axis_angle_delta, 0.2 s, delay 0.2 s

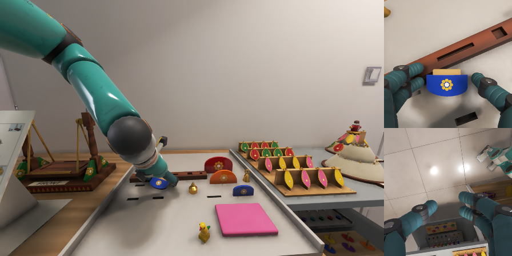R 362 -408 327, 1 1 -100, -65 76 0, 29, tips 0 -24 145, 12 23 146, -12 23 147. L 359 403 42, 47 42 -78, 44 -87 -21, 66, tips 0 42 145, 12 -42 147, -12 -42 147. Base. Head 46 11. Camera 172 66 284, 68 70 -20, 72 -70 0

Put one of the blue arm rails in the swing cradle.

right position: 0.1 0.1 0.0; gripper: 3.0; thumb: 0.0 0.0 0.0; index: 0.0 0.0 0.0; middle: 0.0 0.0 0.0
left position: 0.1 0.3 -0.1; rotation: 0.71 0.65 0.28 1.1; gripper: 5.9; thumb: 0.0 -0.5 0.0; index: 0.0 0.4 0.0; middle: 0.0 0.3 0.0
base: 0.0 0.0 0.0
head: -0.2 0.0
